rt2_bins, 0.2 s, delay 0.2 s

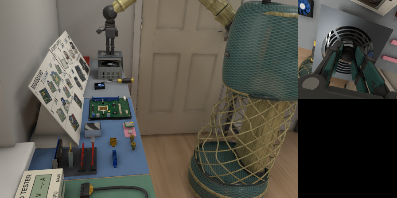R 869 -247 172, -1 0 -100, 9 -100 0, 29. Base. Camera 807 1333 638, -12 -88 -45, -99 10 7

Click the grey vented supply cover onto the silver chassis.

0 128 128 112 128 128 128 255 128 128 128
